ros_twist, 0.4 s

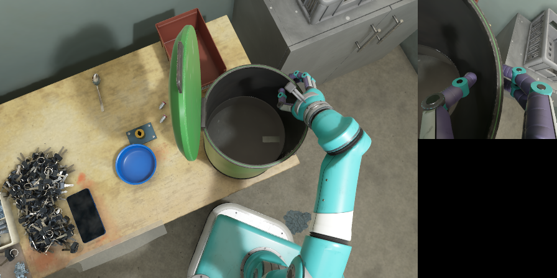R 522 159 325, 58 50 -65, 82 -37 44, 25, tips 0 -20 121, 10 19 123, -10 20 122. Camera 197 234 1041, 18 8 -98, 37 -93 0

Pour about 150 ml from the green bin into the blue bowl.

twist: {linear: {x: 0.001, y: 0.001, z: -0.006}, angular: {x: 0.00, y: 0.00, z: 0.00}}
gripper: {position: 0.021}
thumb: {thumb_x: 0.000, thumb_y: 0.011, thumb_z: 0.000}
index: {index_x: 0.000, index_y: -0.010, index_z: -0.002}
middle: {middle_x: 0.000, middle_y: -0.008, middle_z: -0.002}
